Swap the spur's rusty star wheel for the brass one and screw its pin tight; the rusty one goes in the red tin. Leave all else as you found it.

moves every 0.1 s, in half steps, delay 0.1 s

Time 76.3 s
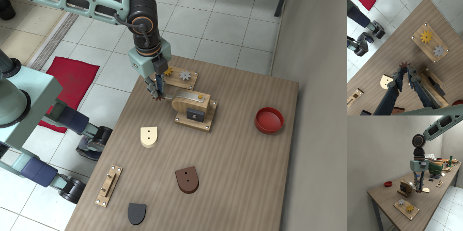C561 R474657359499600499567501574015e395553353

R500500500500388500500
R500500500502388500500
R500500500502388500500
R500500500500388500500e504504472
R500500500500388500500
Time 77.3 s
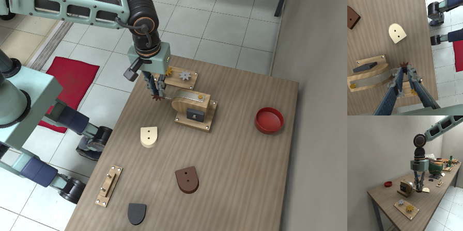C561 R474657359500600500401500517015e395554341

R500500502502388500500
R500500500502390500500
R500500502500388500500
R500500502500386500500
R500500502502388502500
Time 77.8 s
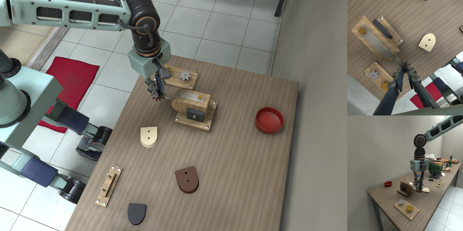C561 R475657359500600500430500429015e397556334

R500500500500390502500
R498500500500390500500
R498498500502414500500
R500494500502458500500
R500494500
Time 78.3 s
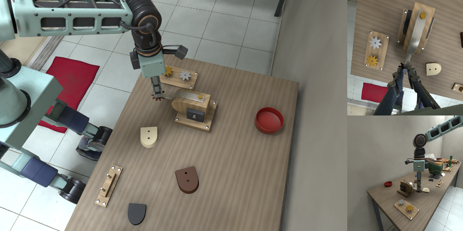C561 R474657359499600500524501403015e398559327

hold
hold
hold
R500488500
R500476502500502500500
R510474512500518500500
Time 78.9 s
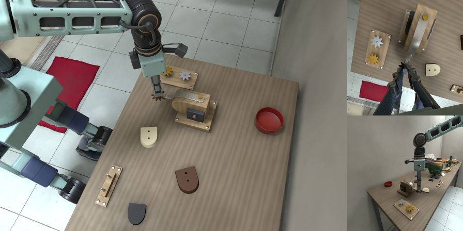C561 R474656359499600501526501403015e398559326

R524482526500538500500
R538494542500562502500
R550502556498584500500
R558504562498594500500
R560504564500596498500
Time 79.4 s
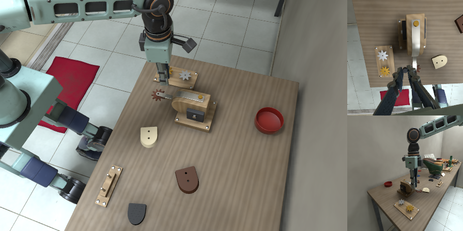C561 R482651368498600501480500402015e405562334

R558506562500596498500
R554508560500596498500
R548518552498594498500
R540528542500588498500
R524536524500570498500
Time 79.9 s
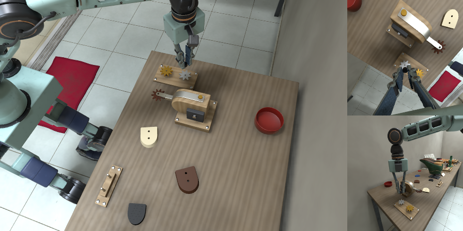C561 R498654384499600500410499456015e418572350

R508536508500550498500
R500522500500526500500
hold
R500500500
hold
